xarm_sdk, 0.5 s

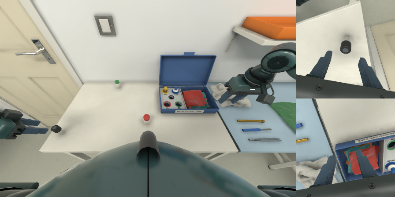R 395 -348 162, 14 1 -99, 0 100 1, 44. L 295 446 111, 34 -20 -92, 51 86 0, 56. Base. Head 0 48. Camera 108 0 492, 67 0 -74, 0 -100 0
right.set_servo_cartesian([394.5, -348.4, 161.7, 179.2, 8.1, 180.0])
right.set_gripper_position(342)
left.set_servo_cartesian([295.1, 445.7, 110.6, 179.9, 23.5, 149.2])
left.set_gripper_position(436)
base.move(0.0, 0.0, 0.0)
head.move(0.0, 48.0)

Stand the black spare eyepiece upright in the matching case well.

right.set_servo_cartesian([394.5, -348.5, 161.7, 179.2, 8.1, 180.0])
left.set_servo_cartesian([296.5, 446.6, 103.5, 179.8, 23.3, 149.3])
left.set_gripper_position(413)
base.move(0.0, 0.1, 0.0)
head.move(-0.1, 47.9)
